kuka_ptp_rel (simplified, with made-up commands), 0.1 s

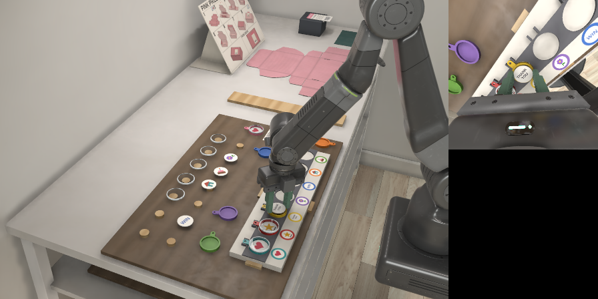R joints -17 37 110 0 33 63, 439 50 52, 0 0 -100, -72 -69 0, 40. Torso joints 447. Base. Camera 223 1006 886, 30 -77 -56, -93 -37 2

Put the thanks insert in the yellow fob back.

PTP_REL {A1 0.01, A2 0.08, A3 0.10, A4 -0.02, A5 -0.10, A6 -0.49}
GRIP(34.8)
